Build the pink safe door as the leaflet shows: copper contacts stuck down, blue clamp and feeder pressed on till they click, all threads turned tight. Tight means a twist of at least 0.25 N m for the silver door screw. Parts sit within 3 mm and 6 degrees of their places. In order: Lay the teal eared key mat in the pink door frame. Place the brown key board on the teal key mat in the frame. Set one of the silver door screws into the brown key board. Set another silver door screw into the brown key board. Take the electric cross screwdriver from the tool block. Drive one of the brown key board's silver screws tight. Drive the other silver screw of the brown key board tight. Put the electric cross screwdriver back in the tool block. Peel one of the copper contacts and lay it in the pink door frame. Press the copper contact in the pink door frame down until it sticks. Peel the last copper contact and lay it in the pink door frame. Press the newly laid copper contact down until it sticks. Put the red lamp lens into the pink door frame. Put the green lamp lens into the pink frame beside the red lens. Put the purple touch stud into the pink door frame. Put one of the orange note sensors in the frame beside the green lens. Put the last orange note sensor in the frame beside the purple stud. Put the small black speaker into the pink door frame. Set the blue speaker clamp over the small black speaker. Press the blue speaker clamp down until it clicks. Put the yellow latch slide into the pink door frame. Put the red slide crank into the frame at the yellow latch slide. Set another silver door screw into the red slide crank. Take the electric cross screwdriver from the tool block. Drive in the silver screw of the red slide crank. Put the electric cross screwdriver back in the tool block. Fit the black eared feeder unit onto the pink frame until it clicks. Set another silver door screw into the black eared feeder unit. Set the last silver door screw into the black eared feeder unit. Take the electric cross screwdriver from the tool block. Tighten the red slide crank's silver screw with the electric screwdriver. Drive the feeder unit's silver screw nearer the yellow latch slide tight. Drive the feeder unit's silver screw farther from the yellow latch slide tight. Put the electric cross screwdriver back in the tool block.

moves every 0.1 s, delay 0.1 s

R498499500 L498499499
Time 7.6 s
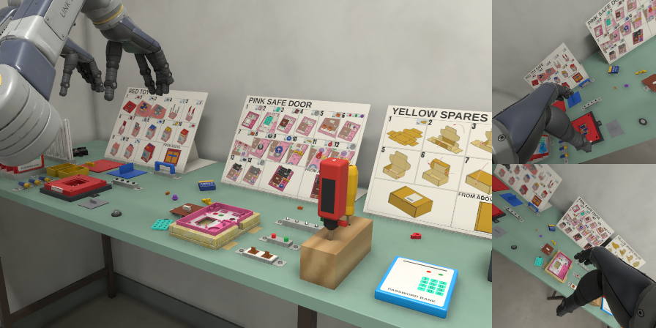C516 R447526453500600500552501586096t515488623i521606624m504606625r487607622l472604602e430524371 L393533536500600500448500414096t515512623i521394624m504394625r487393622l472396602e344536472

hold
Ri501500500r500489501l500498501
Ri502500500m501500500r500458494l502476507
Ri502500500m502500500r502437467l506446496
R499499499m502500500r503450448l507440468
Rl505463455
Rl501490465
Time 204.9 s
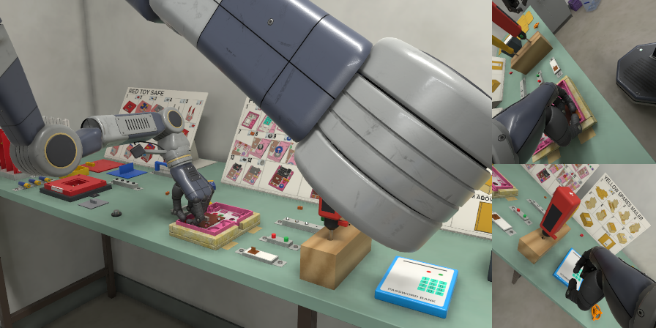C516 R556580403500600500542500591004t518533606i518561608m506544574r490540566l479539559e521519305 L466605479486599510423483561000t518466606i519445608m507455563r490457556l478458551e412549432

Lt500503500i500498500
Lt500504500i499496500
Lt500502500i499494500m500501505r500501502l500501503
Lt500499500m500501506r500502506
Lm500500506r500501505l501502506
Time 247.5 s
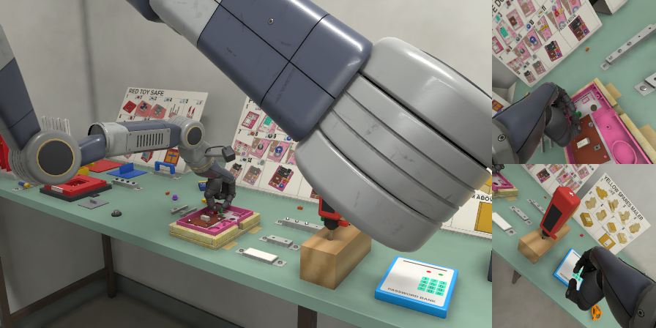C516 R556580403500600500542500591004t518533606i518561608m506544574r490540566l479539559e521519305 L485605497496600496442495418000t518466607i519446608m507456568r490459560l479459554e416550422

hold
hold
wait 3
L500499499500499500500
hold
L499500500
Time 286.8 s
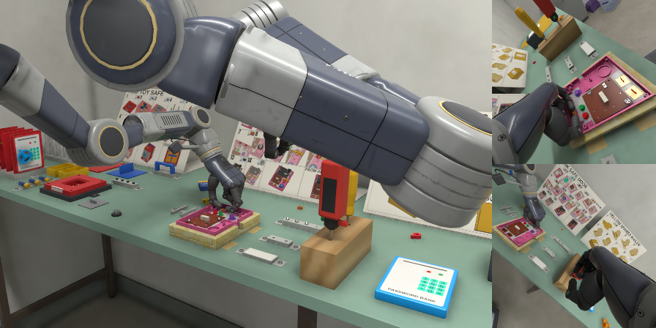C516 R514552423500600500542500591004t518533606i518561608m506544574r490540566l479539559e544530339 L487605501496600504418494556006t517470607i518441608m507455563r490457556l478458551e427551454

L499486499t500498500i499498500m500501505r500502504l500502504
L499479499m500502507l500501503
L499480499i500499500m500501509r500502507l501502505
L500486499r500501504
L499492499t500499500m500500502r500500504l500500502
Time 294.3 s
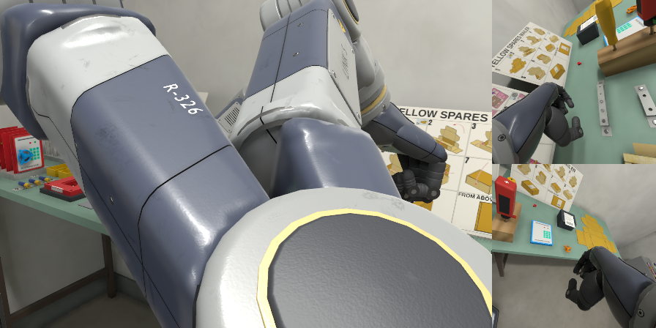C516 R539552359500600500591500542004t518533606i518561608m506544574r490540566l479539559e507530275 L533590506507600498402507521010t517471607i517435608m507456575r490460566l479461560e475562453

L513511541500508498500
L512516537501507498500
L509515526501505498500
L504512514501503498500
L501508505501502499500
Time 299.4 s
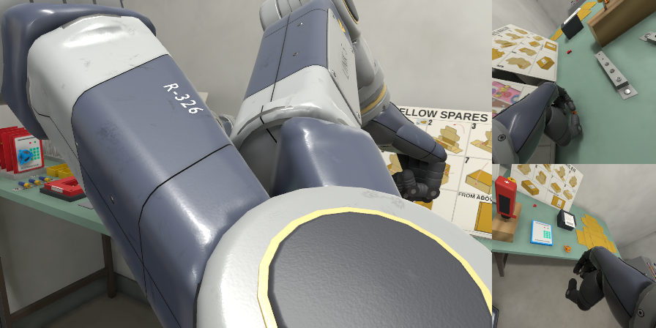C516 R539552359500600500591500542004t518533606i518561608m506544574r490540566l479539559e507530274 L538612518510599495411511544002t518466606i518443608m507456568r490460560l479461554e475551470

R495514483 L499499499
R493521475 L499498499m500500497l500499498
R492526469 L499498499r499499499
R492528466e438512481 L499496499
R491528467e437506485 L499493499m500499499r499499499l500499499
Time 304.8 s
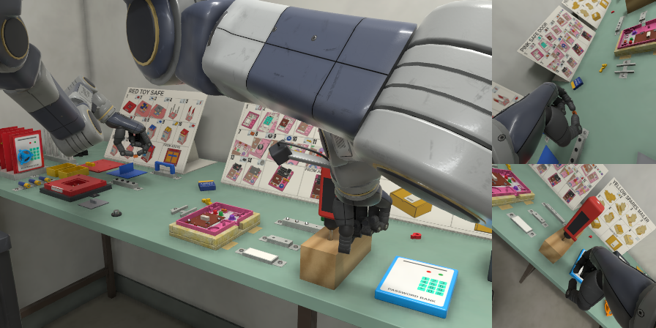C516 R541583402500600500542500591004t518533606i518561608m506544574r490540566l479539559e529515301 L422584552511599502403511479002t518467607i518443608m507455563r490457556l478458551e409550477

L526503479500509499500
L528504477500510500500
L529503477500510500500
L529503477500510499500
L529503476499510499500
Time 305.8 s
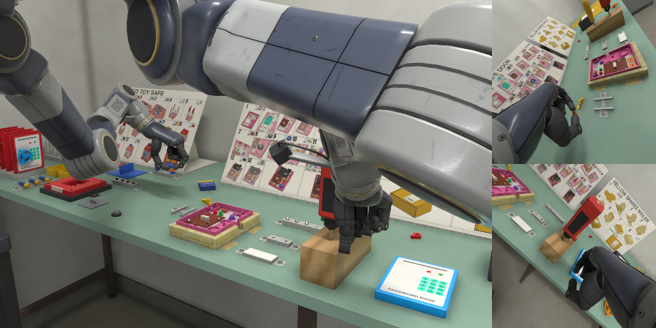C516 R541583402500600500542500591004t518533606i518561608m506544574r490540566l479539559e529515301 L456588525512599498402512517002t518467607i518443608m507455563r490457556l478458551e421560463

L529504477499510499500
L529503477499510499500
L529503476500510499500e512502490
L529504476500509499500
L529504477500509499500
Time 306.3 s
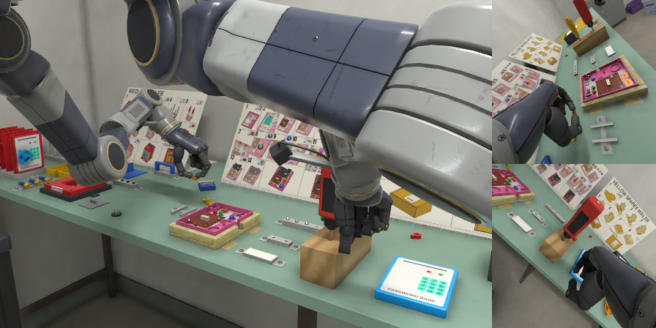C516 R541583402500600500542500591004t518533606i518561608m506544574r490540566l479539559e529515301 L473590512512599495407513535002t518467607i518443608m507455563r490457556l478458551e426562457

L529503477500510499500
L529503477500510499500
L529503476500510499500t499494497
L529504477500510500500
L527506479500509500500
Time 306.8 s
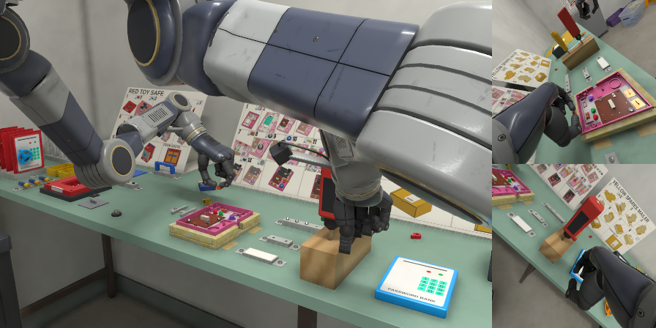C516 R541583402500600500542500591004t518533606i518561608m506544574r490540566l479539559e529515301 L487592501512599493415514550002t517467607i518443608m507455563r490457556l478458551e431561454

L523509481500508499500
L513513488
L504516495
L499515499
L498511500
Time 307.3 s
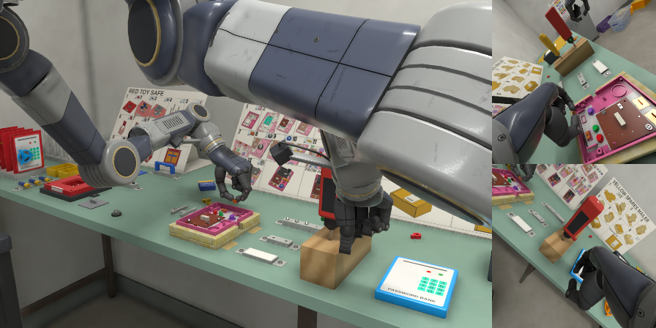C516 R541583401500600500542500591004t518533606i518561608m506544574r490540566l479539559e529515301 L494600495512599492419514556002t517467607i518443608m507455563r490457556l478458551e432562452

L499506500500500500500
hold
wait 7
L498500500
hold
hold
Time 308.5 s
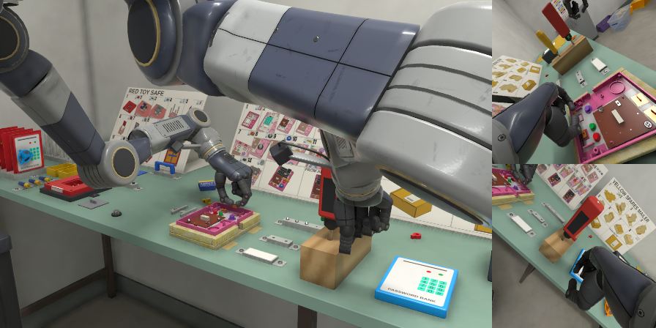C516 R541583401500600500542500591004t518533606i518561608m506544574r490540566l479539559e529515301 L494601496512599492419514556002t517467607i518443608m507455563r490457556l478458551e432562452

L498499500
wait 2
L499502500
L499504500
L499506500499500500500
L499507499
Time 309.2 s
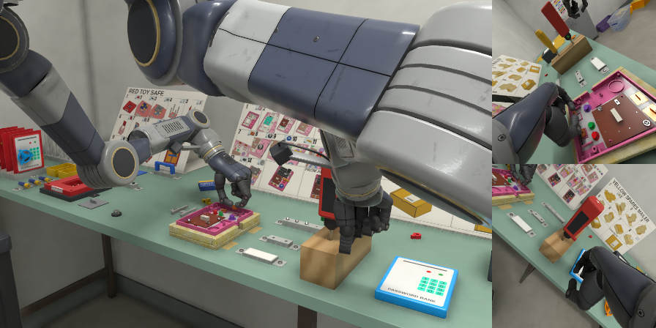C516 R541583401500600500542500591004t518533606i518561608m506544574r490540566l479539559e529515301 L494603496512599492419514556002t517467607i518443608m507455563r490457556l478458551e432562452

L499505499
L499503499500500499500
hold
hold
hold
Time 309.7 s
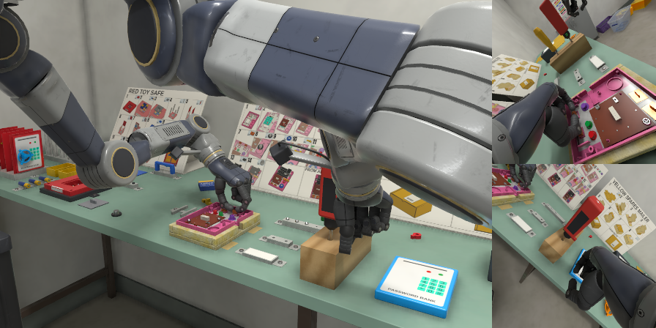C516 R541583401500600500542500591004t518533606i518561608m506544574r490540566l479539559e529515301 L494605496512599491419515556002t517467607i518443608m507455563r490457556l478458551e432562452

L499500500
L500501500500499500500
hold
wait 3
L498499499
L498499499500500501500t501494496
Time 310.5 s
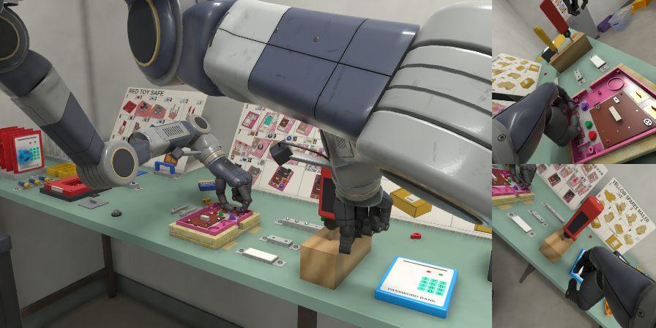C516 R541583401500600500542500591004t518533606i518561608m506544574r490540566l479539559e529515301 L494605495512599491418515555002t517467607i518443608m507455563r490457556l478458551e432562452

hold
L499499499
hold
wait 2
L499500500
L499501500500501499500
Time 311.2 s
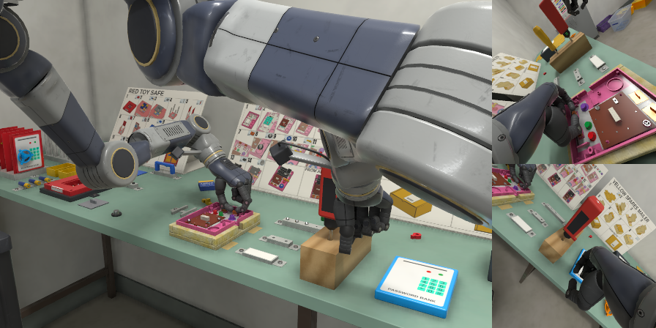C516 R541583401500600500542500591004t518533606i518561608m506544574r490540566l479539559e529515301 L494605495511599491418514556002t517467607i518443608m507455563r490457556l478458551e432562452

L499502501
L499502501500500499500
hold
hold
hold
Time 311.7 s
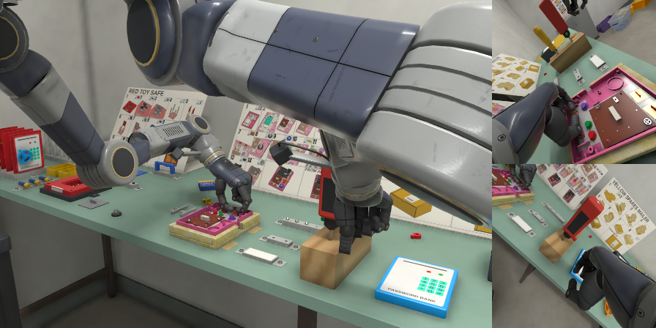C516 R541583401500600500542500591004t518533606i518561608m506544574r490540566l479539559e529515301 L495606496512599491418515556002t518467607i518443608m507455563r490457556l478458551e432562452

L498500499
L498498499
L499497500
L499496500
hold
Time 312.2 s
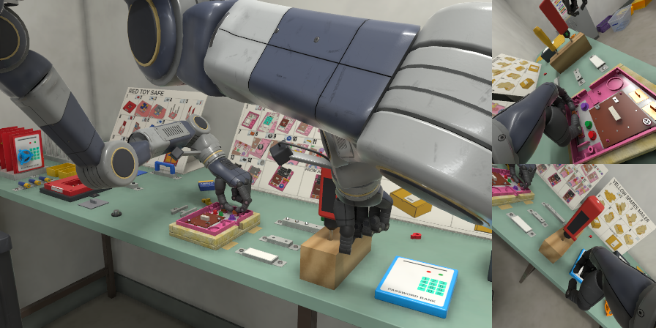C516 R541583402500600500542500591004t518533606i518561608m506544574r490540566l479539559e529515301 L494605496512599491419515556002t518467607i518443608m507455563r490457556l478458551e432562452

hold
L499499499
hold
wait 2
L499501500499498501500
L499502500499496501500
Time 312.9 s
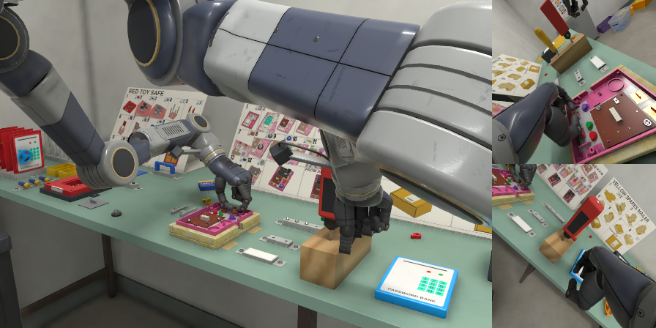C516 R541583401500600500542500591004t518533606i518561608m506544574r490540566l479539559e529515301 L494605495512599490418515555002t518467607i518443608m507455563r490457556l478458551e432562452

hold
hold
hold
L498500499
L498502499
L499502500
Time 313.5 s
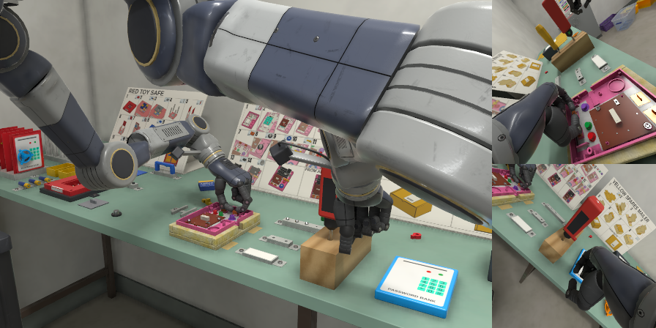C516 R541583401500600500542500591004t518533606i518561608m506544574r490540566l479539559e529515301 L494605495512599490417515553002t518466606i518443608m507455563r490457556l478458551e432562452

L499502500
hold
hold
L499502499500500500500
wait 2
L498501500
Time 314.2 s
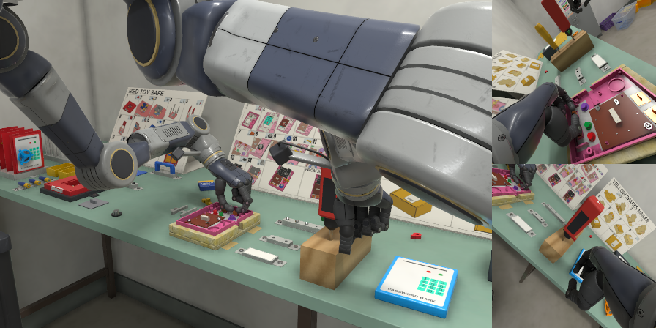C516 R541583401500600500542500591004t518533606i518561608m506544574r490540566l479539559e529515301 L494606495511599491416514553002t518466607i518443608m507455563r490457556l478458551e432562452

L498499500
L499498499
L499497499
hold
hold
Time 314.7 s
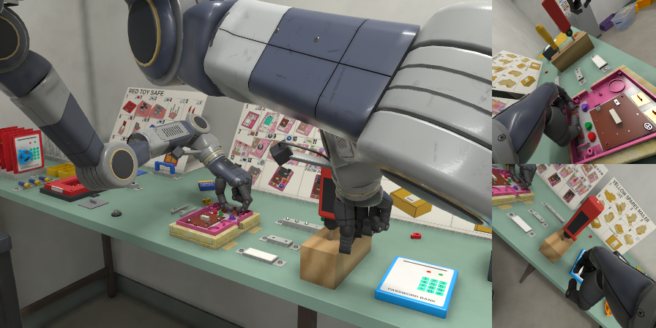C516 R541583401500600500542500591004t518533606i518561608m506544574r490540566l479539559e529515301 L494605495511599491416515553002t518466607i518443608m507455563r490457556l478458551e432562452

hold
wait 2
L499500500501498500500
L500500500502497499500
hold
L499499499501499500500
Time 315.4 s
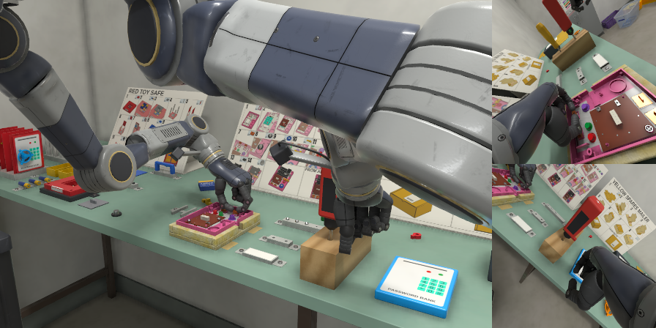C516 R541583401500600500542500591004t518533606i518561608m506544574r490540566l479539559e529515301 L495605495512599493415514551002t518466607i518443608m507455563r490457556l478458551e431563450

hold
hold
hold
L499500500499500499500
hold
hold
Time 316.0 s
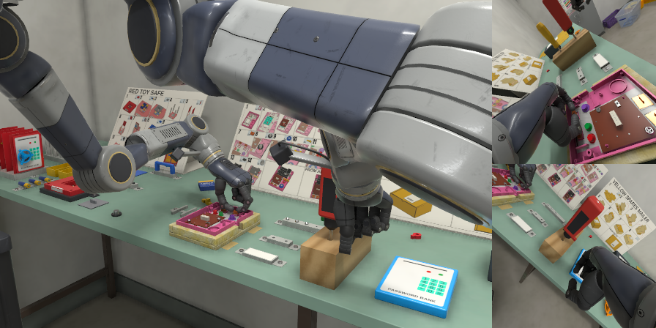C516 R541583401500600500542500591004t518533606i518561608m506544574r490540566l479539559e529515301 L495605495513599492415515550002t518466607i518443608m507455563r490457556l478458551e431563450

hold
L499500499
L499501499
L499502499
L499502500501500500500
L499502500
hold
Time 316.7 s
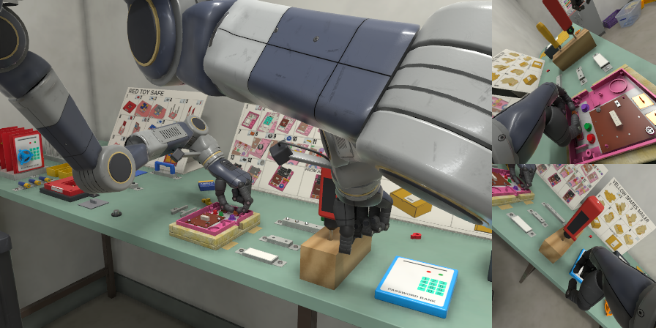C516 R541583401500600500542500591004t518533606i518561608m506544574r490540566l479539559e529515301 L495606495513599493415514550002t518466607i518443608m507455563r490457556l478458551e431563450

hold
L498501499
L498499499
L499498499
L499497500
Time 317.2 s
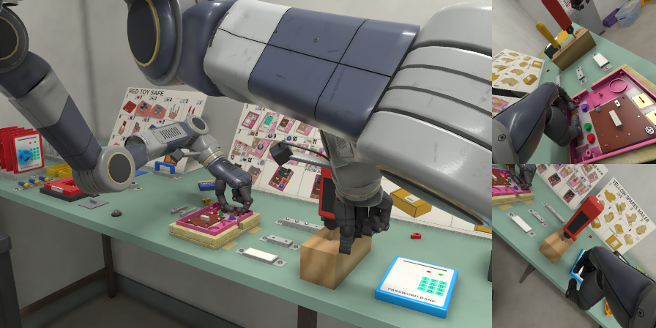C516 R541583402500600500542500591004t518533606i518561608m506544574r490540566l479539559e529515301 L495605495512599493415514550002t518467607i518443608m507455563r490457556l478458551e431564450

hold
hold
hold
hold
hold
L497500500499498501500
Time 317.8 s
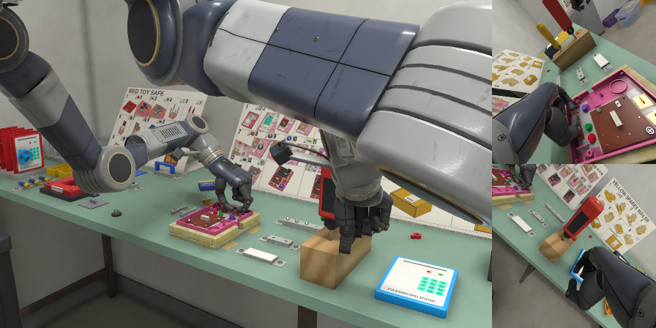C516 R541583401500600500542500591004t518533606i518561608m506544574r490540566l479539559e529515301 L495605495512599493415514550002t518467607i518443608m507455563r490457556l478458551e431564450

L496501501499496501500
hold
hold
hold
L498499500
L498499500501499500500
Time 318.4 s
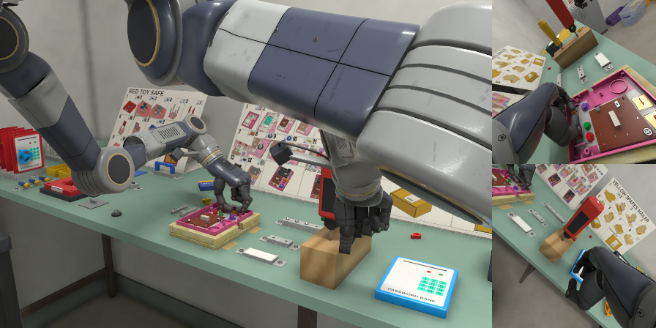C516 R541583401500600500542500591004t518533606i518561608m506544574r490540566l479539559e529515301 L494605496512599493413514547002t518467607i518443608m507455563r490457556l478458551e430564449

hold
Lt500495497i502508495
hold
hold
L499500500
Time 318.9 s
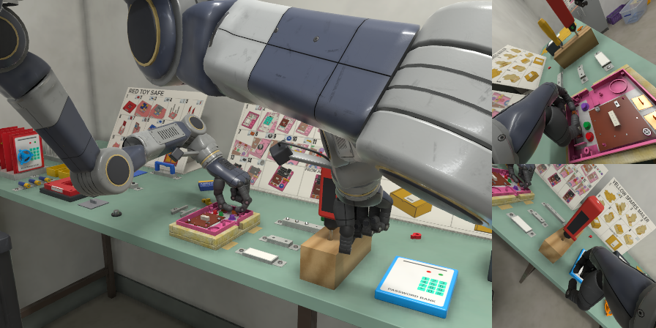C516 R541583401500600500542500591004t518533606i518561608m506544574r490540566l479539559e529515301 L494605496512599494413513547002t518467607i519443608m507455563r490457556l478458551e430564449

L499501500
L499502499499500500500
L499503499
hold
hold
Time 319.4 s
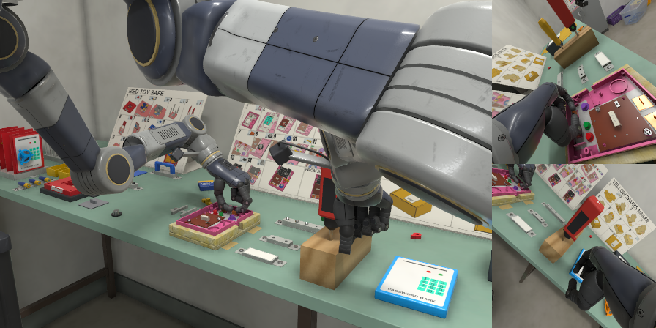C516 R541583401500600500542500591004t518533606i518561608m506544574r490540566l479539559e529515301 L494606496512599493412514546002t517466606i519443608m507455563r490457556l478458551e430564449

hold
L499501499
L499499499
L499498499500501500500
L499497500
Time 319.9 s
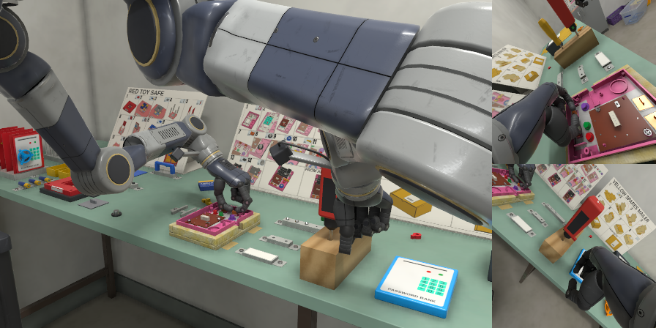C516 R541583402500600500542500591004t518533606i518561608m506544574r490540566l479539559e529515301 L494605496511599493413513547002t518466607i519443608m507455563r490457556l478458551e430564449

hold
hold
hold
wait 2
L500500499501499500500
L501500499502499499500
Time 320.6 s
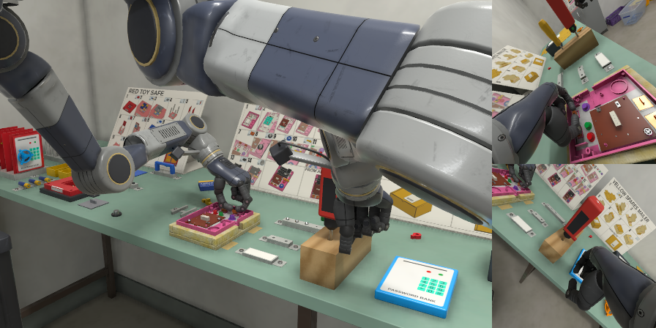C516 R541583402500600500542500591004t518533606i518561608m506544574r490540566l479539559e529515301 L494605496511599493413513547002t518466607i519443608m507455563r490457556l478458551e430564449

hold
hold
hold
L500500501
hold
hold
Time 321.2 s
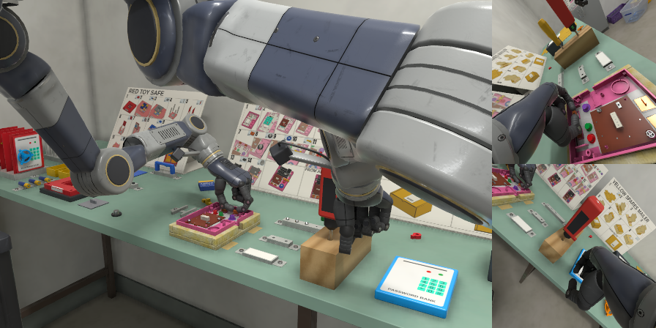C516 R541583401500600500542500591004t518533606i518561608m506544574r490540566l479539559e529515301 L495605496512599495413513547002t518466607i519443608m507455563r490457556l478458551e430564449

L499499500
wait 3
L498500499
L498501499
L498502499
L498502500499500500500
